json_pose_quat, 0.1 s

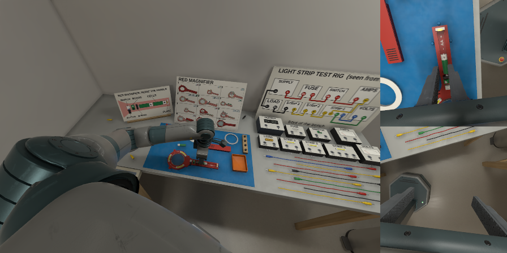R 449 -427 430, 0 0 -100, 0 -100 0, 128. L 460 193 44, 0 0 -100, -92 -39 0, 19. Base. Head 33 50. Camera 119 41 756, 54 35 -77, 55 -84 0
{"right": {"position": [0.449, -0.427, 0.430], "rotation": [0.001, -1.000, 0.000, 0.001], "gripper": 0.128}, "left": {"position": [0.460, 0.193, 0.044], "rotation": [0.001, -0.834, 0.552, -0.001], "gripper": 0.019}, "base": [0.000, 0.000, 0.000], "head": [0.580, 0.872]}

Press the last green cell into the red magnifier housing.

{"left": {"position": [0.472, 0.253, 0.055], "rotation": [0.002, -0.843, 0.537, 0.000], "gripper": 0.022}, "head": [0.578, 0.872]}
